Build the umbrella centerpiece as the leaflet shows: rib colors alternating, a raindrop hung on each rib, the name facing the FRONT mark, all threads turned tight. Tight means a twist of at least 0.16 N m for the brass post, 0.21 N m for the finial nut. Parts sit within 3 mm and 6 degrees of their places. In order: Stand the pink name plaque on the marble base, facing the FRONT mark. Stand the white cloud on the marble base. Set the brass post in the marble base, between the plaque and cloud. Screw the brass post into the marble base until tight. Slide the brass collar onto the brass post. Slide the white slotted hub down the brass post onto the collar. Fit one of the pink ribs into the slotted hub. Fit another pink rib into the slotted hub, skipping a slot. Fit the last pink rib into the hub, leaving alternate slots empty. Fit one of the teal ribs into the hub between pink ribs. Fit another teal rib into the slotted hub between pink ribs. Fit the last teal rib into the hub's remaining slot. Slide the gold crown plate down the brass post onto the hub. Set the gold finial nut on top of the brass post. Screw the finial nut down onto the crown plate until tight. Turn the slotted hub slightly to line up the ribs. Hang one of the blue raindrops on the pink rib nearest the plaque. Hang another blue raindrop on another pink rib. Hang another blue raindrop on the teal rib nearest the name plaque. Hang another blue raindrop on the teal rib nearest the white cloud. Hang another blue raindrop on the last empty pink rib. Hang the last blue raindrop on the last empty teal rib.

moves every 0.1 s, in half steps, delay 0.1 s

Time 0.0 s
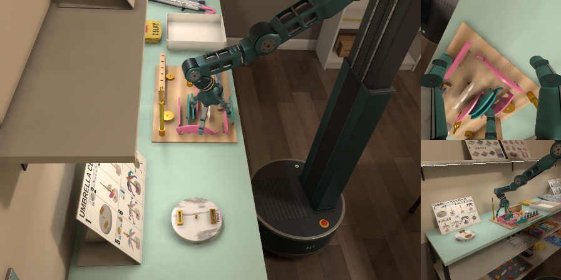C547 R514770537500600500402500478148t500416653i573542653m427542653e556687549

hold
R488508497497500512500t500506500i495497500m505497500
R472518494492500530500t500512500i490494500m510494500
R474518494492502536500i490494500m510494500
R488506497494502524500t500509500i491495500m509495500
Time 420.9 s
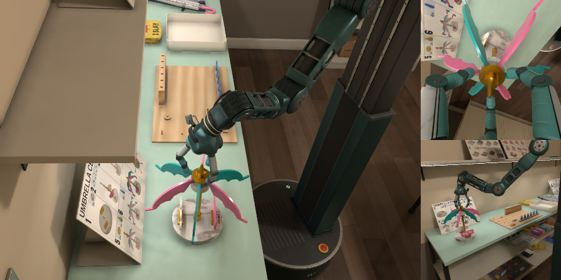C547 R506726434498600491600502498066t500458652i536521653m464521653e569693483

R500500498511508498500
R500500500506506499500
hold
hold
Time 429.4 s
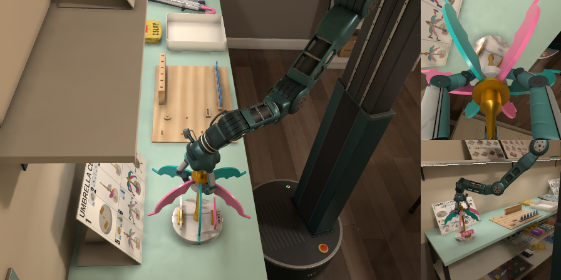C547 R506739434500600500600500502056t500464653i531518653m468519653e569692481

R500500500500486500500t500522492i473484487m528484487
R500500500500478500500t500525491i470483485m531482485
R500498500500482500500
hold
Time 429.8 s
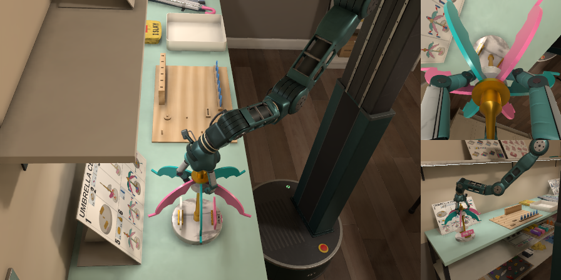C547 R506739434500600500600500510052t500465652i529517652m470518652e570693482

hold
Rt500523491
hold
hold
R500496500
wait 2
R500496500500502500500
R500496500500506500500
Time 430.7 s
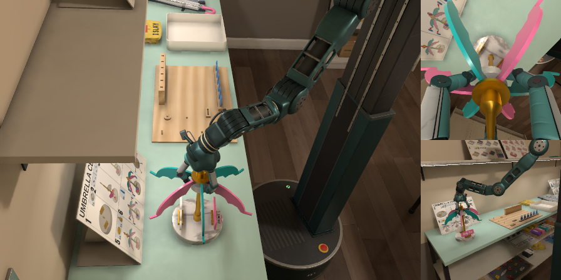C547 R506739434500600500599500513052t500466652i529517652m470518652e570693483

R500496500500508500500
R500496500500508500500
R500496500500506500500
hold
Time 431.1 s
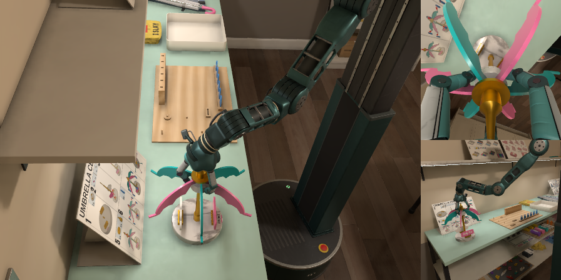C547 R506739434500600500600500507052t500466652i529517652m470518652e569693482

hold
Rt500518494i478487491m523486491
Rt500506499i492495498m508495498
Rt500499500i501500500m499500500
Rt500499500
Rt500498500i501501500m499501500
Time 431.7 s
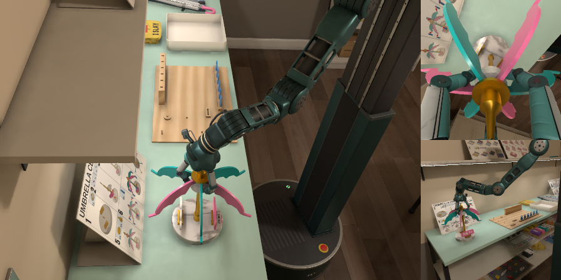C547 R506739434500600500600500506055t500464652i530518653m469518653e569693482

Rt500498500i501501500m499501500
Rt500496500i503502500m497502500
Ri503502499
Rt500498500
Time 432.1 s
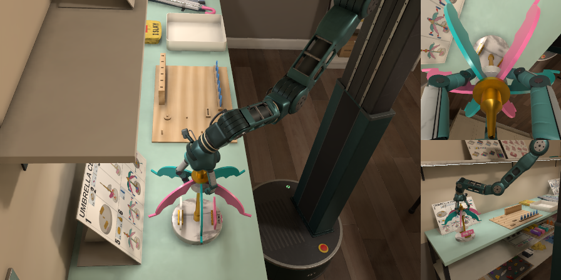C547 R506738434500600500600500506061t500461652i533519653m466520653e569693482

Rt500499500i502501500
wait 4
R500502500
hold
hold
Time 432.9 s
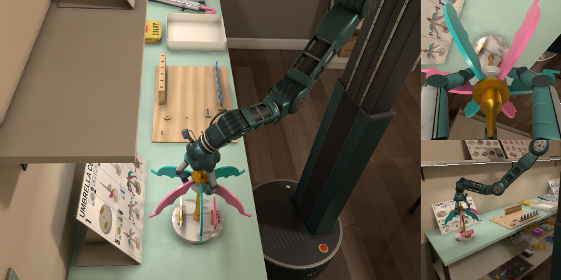C547 R506738434500600500600500506065t500459652i536521653m464521653e569693482

hold
Rt500505500i495497500m504497500
hold
R500500502500502500500t500505500
Rt500505500i495497500m504497500
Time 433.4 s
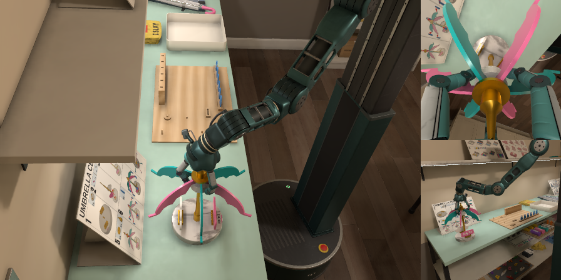C547 R506739434500600500600500506058t500463652i532519653m467519653e569693482

Rt500501500i498499500m502499500
R500500500500502500500t500510497i488493496m513492496
R500500500500504500500t500518493i477487490m524486490
R500500500500508500500t500525490i470483484m531482484
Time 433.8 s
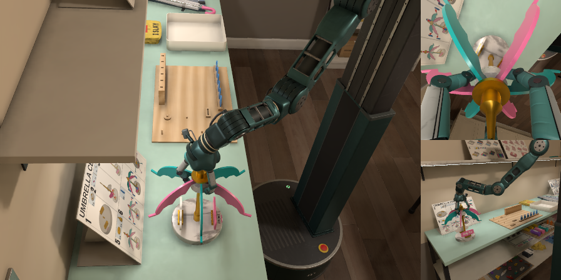C547 R506739434500600500600500504054t500465652i531518652m469518653e569693482

Ri471483485
Rt500523491m530483485
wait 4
R502496500
hold
hold
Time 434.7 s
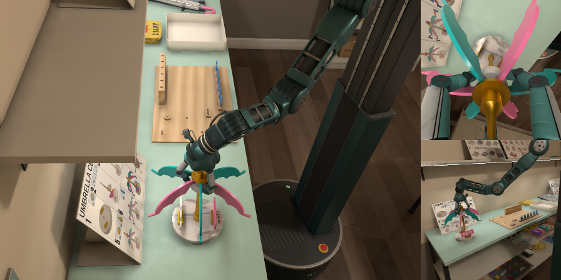C547 R506739434500600500600500502052t500466652i530517652m469518652e569692481

R502496500500502500500
R502496500500504500500
hold
hold
